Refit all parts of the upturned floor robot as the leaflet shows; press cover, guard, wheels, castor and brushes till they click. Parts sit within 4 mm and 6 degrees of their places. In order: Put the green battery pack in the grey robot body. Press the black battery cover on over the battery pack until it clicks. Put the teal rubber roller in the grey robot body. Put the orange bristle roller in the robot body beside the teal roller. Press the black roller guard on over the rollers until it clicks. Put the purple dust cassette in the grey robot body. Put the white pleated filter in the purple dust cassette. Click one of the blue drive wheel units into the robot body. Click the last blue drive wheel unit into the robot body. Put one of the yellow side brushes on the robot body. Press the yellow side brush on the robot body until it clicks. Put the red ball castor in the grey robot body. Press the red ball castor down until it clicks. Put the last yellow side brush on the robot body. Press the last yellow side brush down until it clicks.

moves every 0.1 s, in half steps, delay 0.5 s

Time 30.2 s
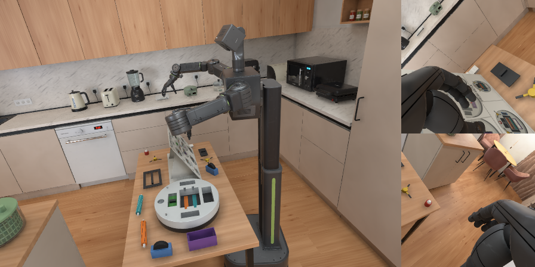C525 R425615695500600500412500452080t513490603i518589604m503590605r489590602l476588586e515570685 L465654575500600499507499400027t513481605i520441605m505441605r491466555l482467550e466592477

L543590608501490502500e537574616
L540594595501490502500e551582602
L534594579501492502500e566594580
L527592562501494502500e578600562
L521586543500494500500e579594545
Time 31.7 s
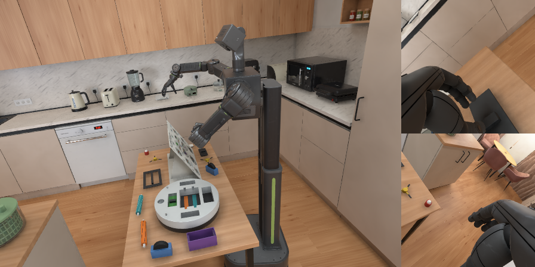C525 R425615694500600500412500452080t513490603i518589604m503590605r489590602l476588586e514570685 L480694620500600500520500402027t513481605i520441605m505441605r491466555l482467550e483633524

hold
L502498496
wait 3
L503516497e515512505
L503532497e529524506
L503542497e541532507
L502544496500500503500t500497500i500502500m500503500e542532509
L502540496t500495500i500504500m500505500e535526510
L502534496t500495500i500504500m500505500
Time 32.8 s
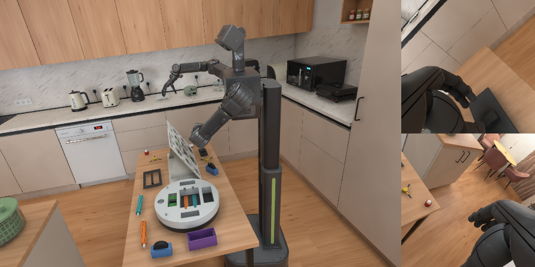C525 R425615694500600500412500452080t513490603i518589604m503590605r489590602l476588586e514570685 L480694620500600500520500402027t513481605i520441605m505441605r491466555l482467550e484634523

L502524496t500495500i500504500m500505500
L503512497500500500500t500496500i500504500m500505500
Lt500496500i500504500m500505500
Lt500495500i500505500m500505500
Lt499500500i500505500m500500499
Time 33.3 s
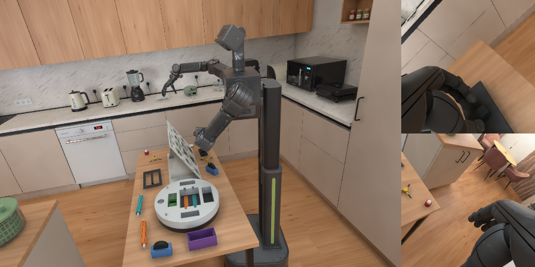C525 R425615694500600500412500452080t513490603i518589604m503590605r489590602l476588586e514570685 L480703620500600500520500402019t513477605i520444605m505445605r491466555l482467550e491640524

Li500505500m500499499
Lt500494498i499501499m500504498
Lt501488496i499502498m499506498r500500498l500500498
L502496496t502484495i499504498m499507498l501500498
L501482486500504500500r500500497
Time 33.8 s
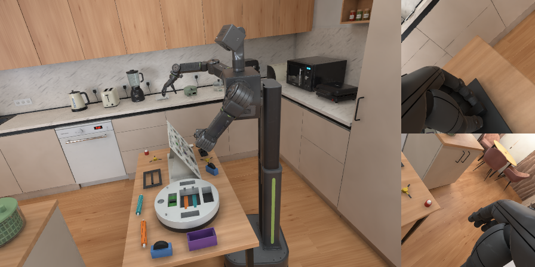C525 R425614694500600500412500452080t513490603i518589604m503590605r489590602l476588586e514570685 L480704620500600500520500402011t513473605i520449605m506450606r491466555l482467550e491640525

L501466473500506500500t501487496l501499498
L499454450500512500500i498506498m500507497r500500498
L500450429500516500500r500500498l500500498
L500450405500520500500
L500452389500522500500r500500498l500500498
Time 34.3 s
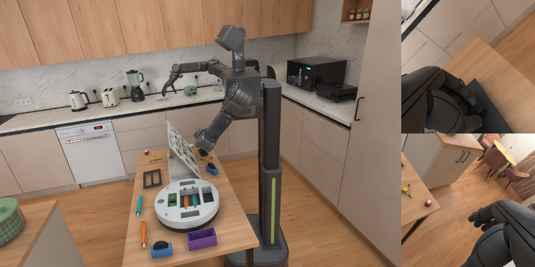C525 R425615694500600500412500452080t513490603i518589604m503590605r489590602l476588586e514570685 L480704620500600500520500402010t513472604i520449605m505450605r491466553l482467548e491640525

L501452372500524500500
L502454361500526500500r500499498l500499498
L504454354499524498500e475444363
L505454350499522498500e482436363
L510454349499518498500t500488496i500506498m499508497r500499498l500499499
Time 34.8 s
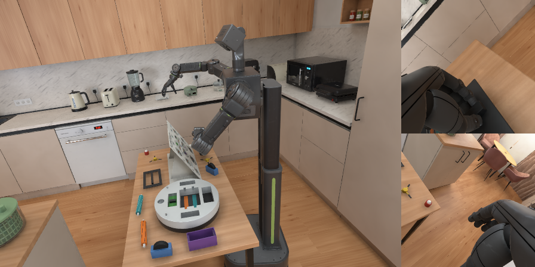C525 R425615694500600500412500452080t513490603i518589604m503590605r489590602l476588586e514570685 L479696609499600500511500401010t513472604i519449605m505450605r492466551l482467546e486638514

L510454349499514498500
L510454349499512498500
L507456349
L504458349
L501460348
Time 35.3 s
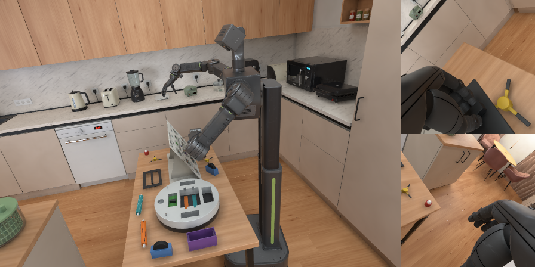C525 R425615694500600500412500452080t513490603i518589604m503590605r489590602l476588586e514570685 L479687580499600500495500400010t513472604i519449605m505450605r492465548l482466543e481628484

L494464346
L489466346499498498500
L477472348497496500500
L468476350497492500500
L457484352497490500500
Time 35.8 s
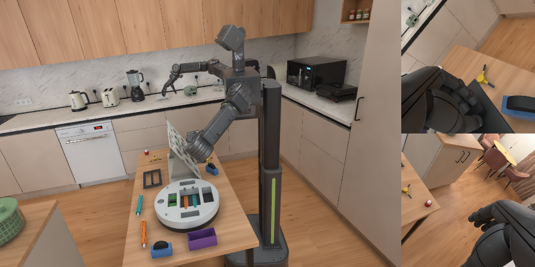C525 R425614694500600500412500452080t513490603i518589604m503590605r489590602l476588586e514570685 L480679555499600500490500401009t513472604i520450605m505451605r492465547l482465543e486617463

L445490354500488500500
L434498359500488500500
L425504364500486500500
L416510369498486501500
L411516376498486501500e499492498
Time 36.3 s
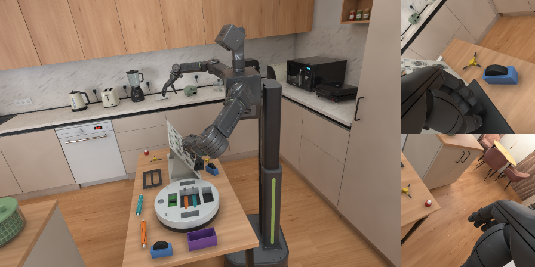C525 R425614694500600500412500452080t513490603i518589604m503590605r489590602l476588586e514570685 L476674524500600499492499400009t513472604i520450605m505451605r492465547l482465543e503600441

L412522386498486501500
L417526397498488501500
L424530412498488501500
L433534426498490501500
L446538444498492501500t499488497m500508496r500499500
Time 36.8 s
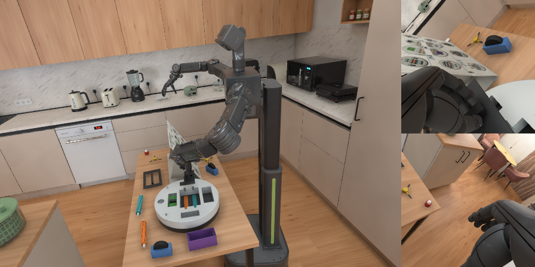C525 R425614694500600500412500452080t513490603i518589604m503590605r489590602l476588586e514570685 L463674501500600499500499400009t513472604i520450605m505451605r492465547l482465543e510595436

L461540457498494501500
L476530476
hold
hold
hold
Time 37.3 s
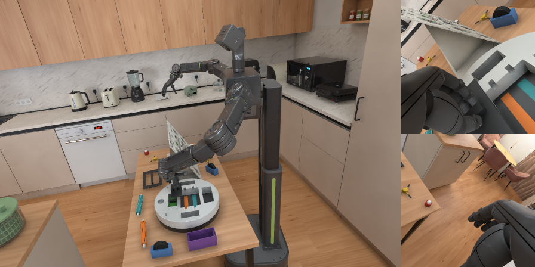C525 R425614694500600500412500452080t513490603i518589604m503590605r489590602l476588586e514570685 L448680483500600499508499400009t513472604i520450605m505451605r492465547l482465543e507597438

L502500499
hold
hold
L501506502498502501500t500487496i499504499
L503512503497504505500
L503516503
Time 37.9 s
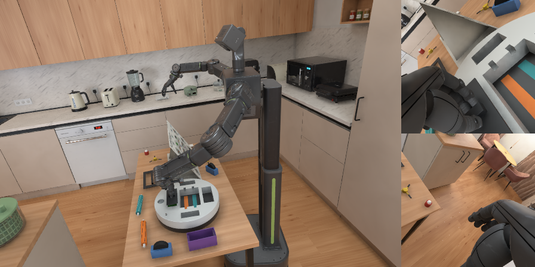C525 R425614694500600500412500452080t513490603i518589604m503590605r489590602l476588586e514570685 L443684479500600499510499400010t512473605i520450605m505451605r492464547l482465543e503600441

L501514502
L503512500
L502510499
L502510499
L502508499
hold
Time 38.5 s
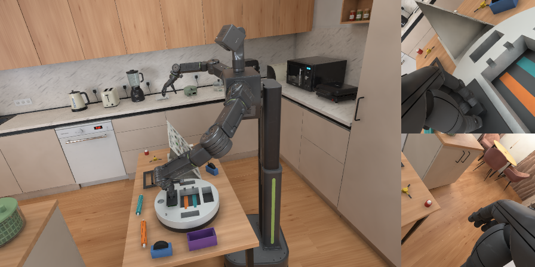C525 R425614694500600500412500452080t513490603i518589604m503590605r489590602l476588586e514570685 L443686479498600497508498400010t512473605i520450605m505451605r492464547l482465543e503601441

hold
hold
L503500500
hold
hold
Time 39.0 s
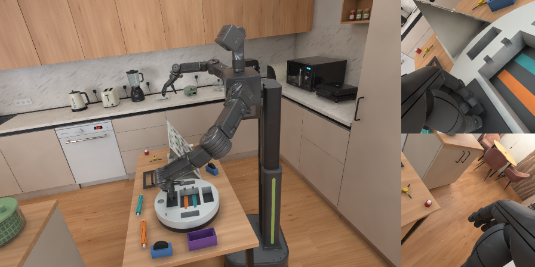C525 R425614694500600500412500452080t513490603i518589604m503590605r489590602l476588586e514570685 L443688479497600497508497400010t512473605i520450605m505451605r492464547l482465543e503602442

hold
hold
L503500500
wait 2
L503506500t502479492i499508497m499511494
L503512500t504469485i498513495m499516491
L503518500t504468484m499517490
L503522500t504468484i497513495
L503526500
L503528500t505467483i497513494m498515493
hold
L502528499
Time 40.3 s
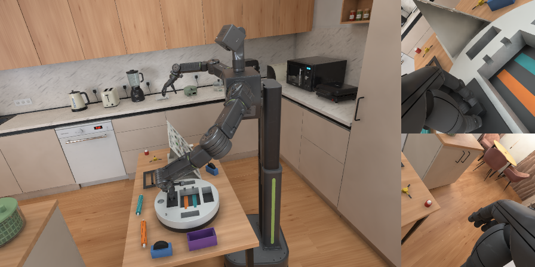C525 R425614694500600500412500452080t513490603i518589604m503590605r489590602l476588586e514570685 L443689479497600497508497400008t512472605i520451605m506452605r492464547l482465543e502602442

hold
hold
hold
L500516497
L500504497
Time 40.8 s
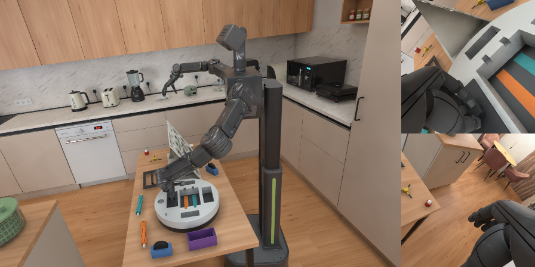C525 R426614695500600500412500452080t513490603i518589604m503590605r489590602l476588586e514570684 L444689479497600497508497400008t510473604i517452604m501453604r492464547l482465543e502603442

L499498498
L499496498
L499494498
hold
hold
hold
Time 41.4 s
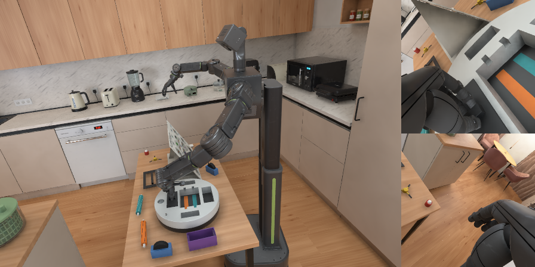C525 R425615694500600500412500452080t513490603i518589604m503590605r489590602l476588586e514570685 L444689479498600497508497400008t511473604i517452604m501453604r492464547l482465543e502603442

Lt504474489i500510496m504511494
Lt501491498i500504499m502504499
Lt500501500i500499500m499500500
Li499499500m497499500
Lt500501499i499498499m499498499
Lt500502499i499498499m499498499
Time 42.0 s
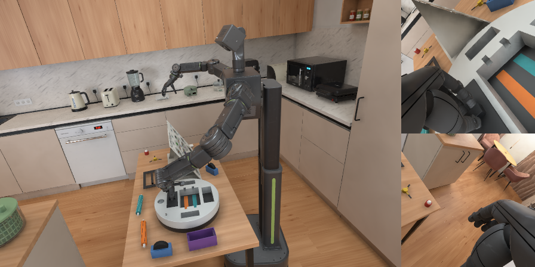C525 R425614694500600500412500452080t513490603i518589604m503590605r489590602l476588586e514570685 L443689479498600497508497400008t511473604i517452604m500453605r492464547l482465543e503603442

Lt500504500i500496500m499496500r500501501l500500501
Lt500503500i501498501
L503496500t501503500i502495501m502494500r500502503l501502502
L498480501t501507500i502490501m502490500r500501505l500501502e496486498
L491462502t501507500i502490500m502490500l501501504
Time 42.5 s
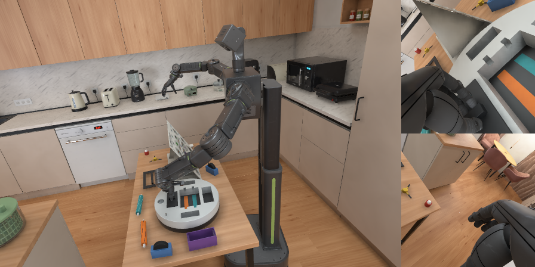C525 R425614694500600500412500452080t513490603i518589604m503590605r489590602l476588586e514570685 L443688479497600497508497400013t511476604i517450604m501450605r492464547l482465543e503602442

L480460504500492500500i501493500m503493500r500500502l500501504
L470468508500480500500r500500502l500500503
L459482511503468500500
L454492511503458500500m501499500r500500502l500500501
L449498512503452500500
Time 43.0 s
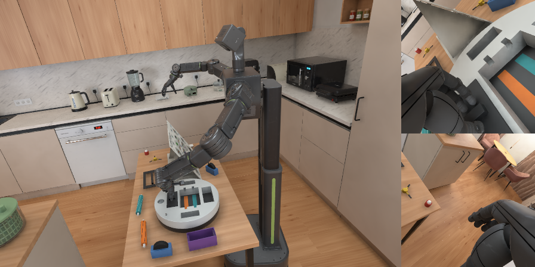C525 R425614694500600500412500452080t513490603i518589604m503590605r489590602l476588586e514570685 L443688479497600497508497400025t512481604i519443605m502443605r492466550l482466545e503602441

L445500513501448502500r500500502l501501501
L444500514501448502500
L442500516501446502500
L444500514501446502500e468494517
L444502514501446502500
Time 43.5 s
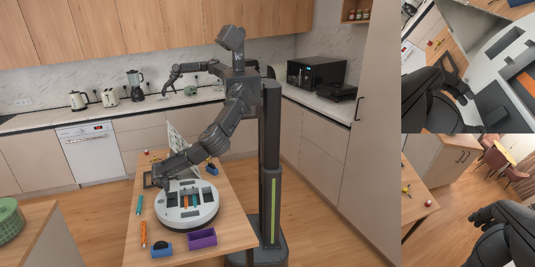C525 R425614694500600500412500452080t513490603i518589604m503590605r489590602l476588586e514570685 L437683481498600497521498402037t512486604i520436605m505436605r492466554l482467549e501600442

L442500513501446502500
L442500516501446502500
L442500516503444500500
L442500516503444500500
L442500516503444500500
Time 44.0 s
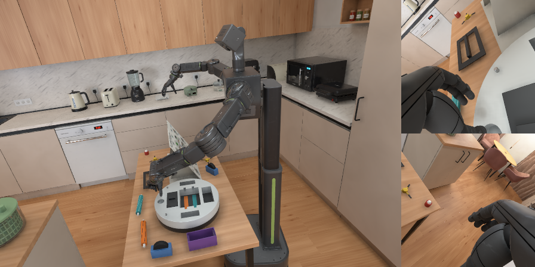C525 R425614694500600500412500452080t513490603i518589604m503590605r489590602l476588586e514570685 L425683484499600497556498417038t512486604i520436605m505435605r492466556l482468550e496600445

L444500514501446502500
L444502514501446502500
L444502514503444503500
L444508514501444502500
L447516512501444502500
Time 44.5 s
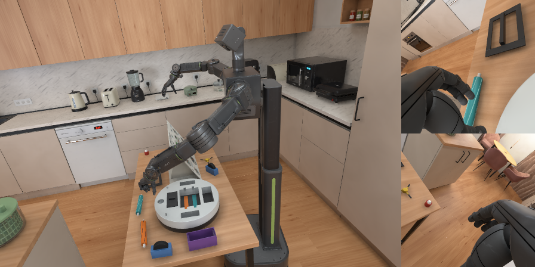C525 R425614694500600500412500452080t513490603i518589604m503590605r489590602l476588586e514570685 L415684486500600498579498439038t512486604i520436605m505435605r492466556l482468550e490598449

L454524511501446502500
L463532509501448502500
L473536505501454502500
L483536502501460502500
L490538501500468500500e487530540
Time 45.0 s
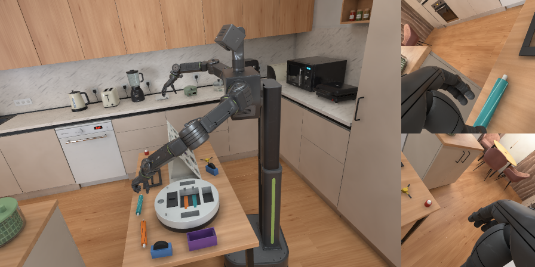C525 R425614694500600500412500452080t513490603i518589604m503590605r489590602l476588586e515570685 L403685490501600499597499474038t512486604i520436605m505435605r492466556l482468550e481600457

L496536501500476500500e489526536
L500528500e489518528
hold
hold
hold
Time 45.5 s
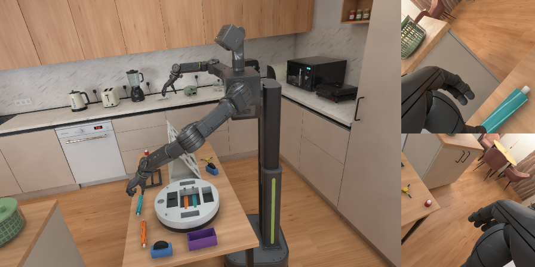C525 R425615694500600500412500452080t513490603i518589604m503590605r489590602l476588586e515570685 L396690491500600500600500502038t512486604i520436605m505435605r492466556l482468550e478606464

hold
hold
hold
L503516500
L503532500
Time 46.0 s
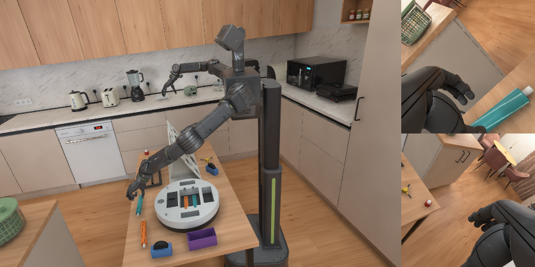C525 R425615694500600500412500452080t513490603i518589604m503590605r489590602l476588586e515570685 L395695491501600500599499513038t512486604i520436605m505435605r492466556l482468550e477610468

L504544499
L504546499t500497500i500502500m500502500
L503540497500500503500t500495500i500504500m500505500
L503534500i500504500
L503522497t500496500i500504500m500505500
Lt500496500i500504500m500505500
L503504497500500500500i500504500m500505500
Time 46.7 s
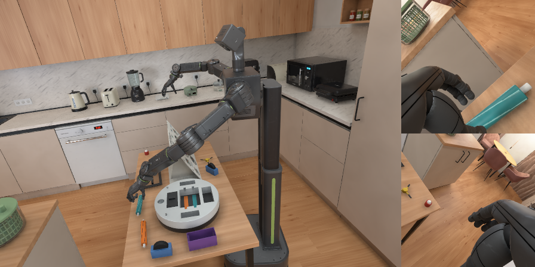C525 R425614694500600500412500452080t513490603i518589604m503590605r489590602l476588586e515570685 L395698492501600500599499513038t512486604i520436605m505435605r492466556l482468550e476612471

Lt500496500i500504500m500505500
Lt500496500i500504500m500505500
Lt500501500i500504500m500499500
Lt500499500i501500500m500501500
Lt501494499i500501500m500503499r500500499
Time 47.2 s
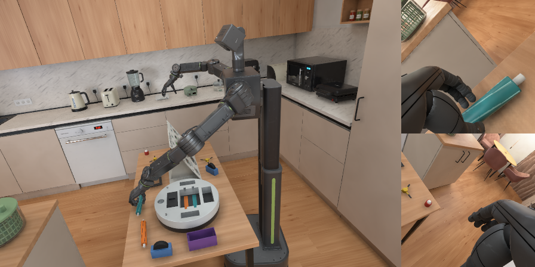C525 R425614694500600500412500452080t513490603i518589604m503590605r489590602l476588586e515570685 L395705491500600500599500513026t512480604i520442605m505442605r492466556l482468550e477616475

L504496499t501488497i499503499m500506498r500500497l500500498
L504480499t501486496i499505498
L507460499t501488497m500506498l501500498
L513436497t501488497i499506498m500507497r500500498l501500498
L523422496r500500498e515448437
L542410493500502500500r500500498l500500498e524442424
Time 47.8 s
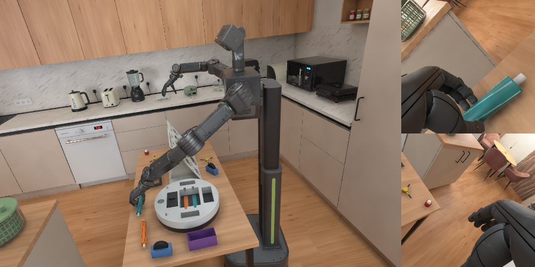C525 R425615694500600500412500452080t513490603i518589604m503590605r489590602l476588586e515570685 L395705491500600500599500513021t512479605i520445605m505446605r492466556l482468550e476616475

L562410492i500506499r500500498l500500498e537440415
L590418488e556446406
L612430485502502499500r500500498l500499498e568450407
L630446483
L639458480
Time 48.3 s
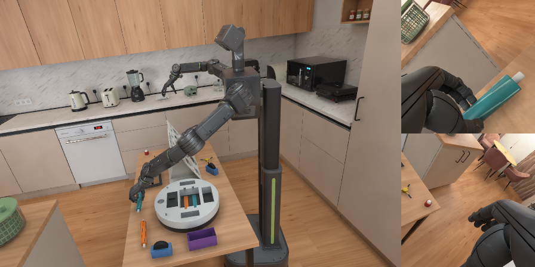C525 R425615694500600500412500452080t513490603i518589604m503590605r489590602l476588586e515570685 L397696491500600500599500513019t513477604i519446605m505446605r492466552l483467547e479609465

L646468480502502499500r499499498l500499499
L646474480
L649476480
L647476481
L647476481502502499500
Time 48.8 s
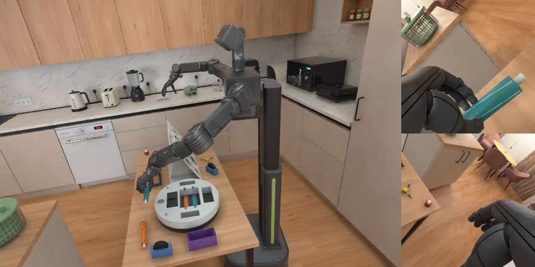C525 R425614694500600500412500452080t513490603i518589604m503590605r489590602l476588586e515570685 L412683489499600500599501512018t513477604i520446605m505446605r492466549l482467544e488601451

L645480481
L636492483
L623508483
L600532487
L575552488
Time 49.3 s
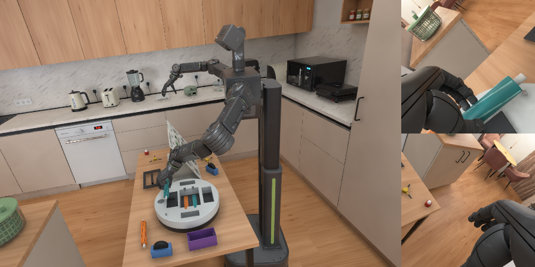C525 R425614694500600500412500452080t513490603i518589604m503590605r489590602l476588586e514570685 L439677485499600500599501511018t513477604i520446605m505446605r491465547l482466543e507596438

L547562494
L529560496
L514544498
hold
hold
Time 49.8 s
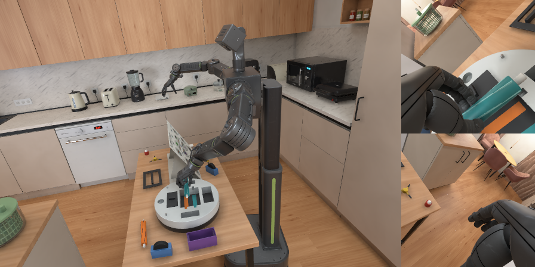C525 R425614694500600500412500452080t513490603i518589604m503590605r489590602l476588586e514570685 L463677482499600501599501511018t513477604i520446605m505446605r491465547l482466543e523590432

L503502500500502500500
hold
hold
L502504499502500499500
L502508499
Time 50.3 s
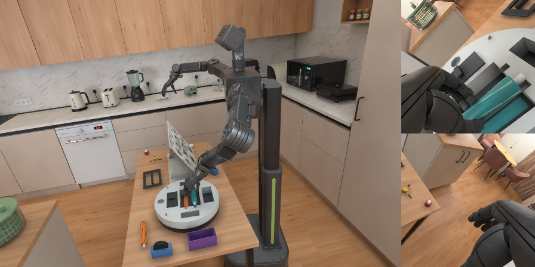C525 R425614694500600500412500452080t513490603i518589604m503590605r489590602l476588586e514570685 L469686481500600501599500510018t513477604i520446605m505446605r491465547l482466543e522594433

L502512499503500500500
L502512499
L502512499
L504512499e488506505
L504514499
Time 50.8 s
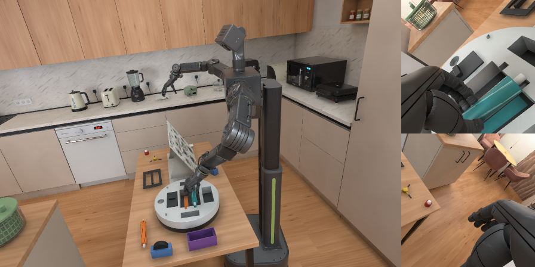C525 R425614694500600500412500452080t513490603i518589604m503590605r489590602l476588586e514570685 L469687481500600501600500510018t513477604i520446605m505446605r491465547l482466543e522594433

L502514499
L502512499
L502510499
hold
hold
